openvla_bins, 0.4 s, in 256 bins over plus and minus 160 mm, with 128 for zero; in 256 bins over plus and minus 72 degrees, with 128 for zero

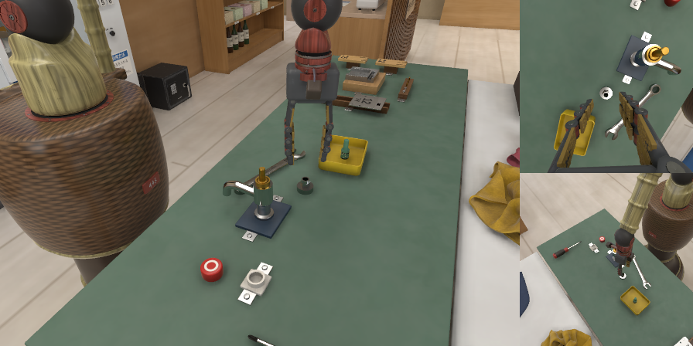R 98 -45 719, 2 82 57, -100 -1 5, 54. Camera 1302, -4 -82 -58

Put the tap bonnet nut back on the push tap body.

129 147 142 128 128 128 104
